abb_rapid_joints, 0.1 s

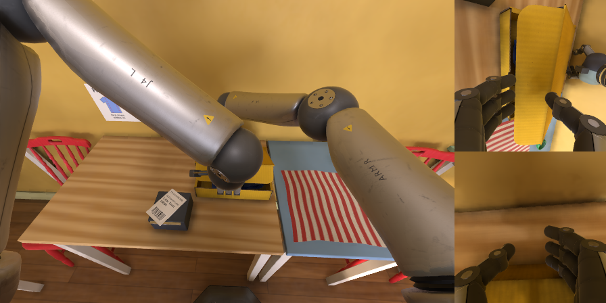R joints 98 -6 -125 54 -51 2 -113, 751 13 74, 47 1 -89, -1 -100 -1, 40, tips 0 -30 145, 23 27 147, 0 28 146, -23 28 146. L joints 129 2 -113 130 -69 -11 35, 458 6 197, 56 0 -83, 83 -1 56, 40, tips 0 30 145, 23 -28 146, 0 -28 147, -23 -28 147. Torso joints 685. Base. Head 2 46. Camera 136 3 633, 69 2 -72, 3 -100 0
T_ROB_R: MoveAbsJ [97.5,-5.8,-125.4,53.6,-51.4,1.6,-113.1], vmax, fine, tool0;
T_ROB_R: g_MoveTo 40.4;
T_ROB_R: Set_thumb [0.0,-30.0,145.0];
T_ROB_R: Set_index [23.0,27.4,146.8];
T_ROB_R: Set_middle [0.0,28.1,146.1];
T_ROB_R: Set_ring [-23.0,28.0,146.4];
T_ROB_L: MoveAbsJ [128.8,1.6,-113.5,130.0,-68.8,-11.1,34.7], vmax, fine, tool0;
T_ROB_L: g_MoveTo 40.4;
T_ROB_L: Set_thumb [0.0,29.8,145.1];
T_ROB_L: Set_index [23.0,-27.8,146.5];
T_ROB_L: Set_middle [0.0,-28.3,146.5];
T_ROB_L: Set_ring [-23.0,-28.3,146.5];
Set_torso [685.1];
Set_base [0.0,0.0,0.0];
Set_head [1.7,45.9];

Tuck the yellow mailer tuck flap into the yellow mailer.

T_ROB_R: MoveAbsJ [97.5,-5.8,-125.4,53.5,-51.4,1.6,-113.1], vmax, fine, tool0;
T_ROB_R: g_MoveTo 40.9;
T_ROB_R: Set_thumb [0.0,-30.2,145.0];
T_ROB_R: Set_index [23.0,27.7,146.9];
T_ROB_R: Set_middle [0.0,28.4,146.2];
T_ROB_R: Set_ring [-23.0,27.8,146.4];
T_ROB_L: MoveAbsJ [128.5,2.0,-113.8,129.0,-68.5,-11.1,33.2], vmax, fine, tool0;
T_ROB_L: g_MoveTo 39.9;
T_ROB_L: Set_thumb [0.0,30.3,145.1];
T_ROB_L: Set_index [23.0,-27.3,146.4];
T_ROB_L: Set_middle [0.0,-27.2,146.5];
T_ROB_L: Set_ring [-23.0,-28.2,146.5];
Set_head [1.6,46.0];
